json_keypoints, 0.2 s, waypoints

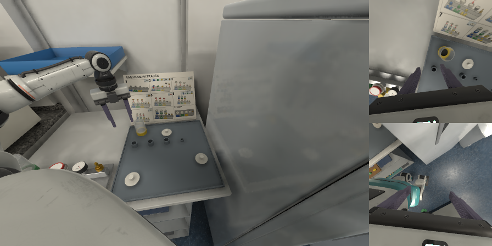R 161 -243 1179, 0 0 -100, 0 -100 0, 128. L 374 527 1005, -1 -1 -100, 89 -45 0, 66. Base. Head 31 40. Camera 142 44 1373, 65 40 -64, 52 -85 0
{"right": {"points": [160.2, -243.2, 1298.8, 160.6, -169.1, 1178.9, 160.4, -317.1, 1178.8]}, "left": {"points": [374.6, 527.7, 1125.3, 411.9, 507.4, 1005.1, 335.1, 546.6, 1005.5]}, "base": [0.0, 0.0, 0.000], "head": [0.549, 0.699]}

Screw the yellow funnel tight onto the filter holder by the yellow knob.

{"right": {"points": [160.5, -243.1, 1298.8, 160.7, -169.1, 1178.8, 160.5, -317.1, 1178.8]}, "left": {"points": [420.6, 523.1, 1114.7, 461.2, 508.4, 994.7, 380.0, 537.7, 994.7]}, "base": [0.1, 0.0, 0.000]}
